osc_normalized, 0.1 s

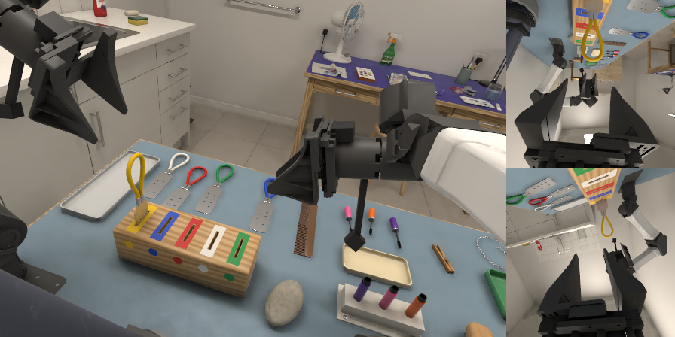R 246 -106 209, 7 95 -31, -99 9 6, 45. L 197 158 268, 14 -81 -58, 99 7 15, 75. Camera -131 -133 489, 80 15 -57, 27 -95 13

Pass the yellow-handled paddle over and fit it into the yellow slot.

done
